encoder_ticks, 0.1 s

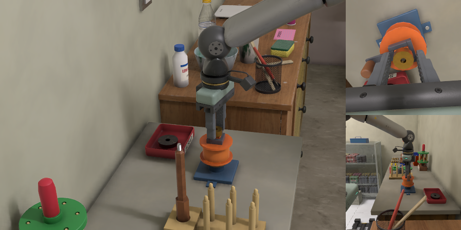R joints 24 22 36 99 -14 63 30, 535 35 887, 0 0 -100, 25 97 0, 40. Torso joints 345. Camera 293 1104 1518, 27 -84 -47, -96 -28 -5
2321,2298,2452,3172,1888,2770,2392,40,345

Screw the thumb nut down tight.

2363,2312,2514,3170,1854,2780,2109,40,346
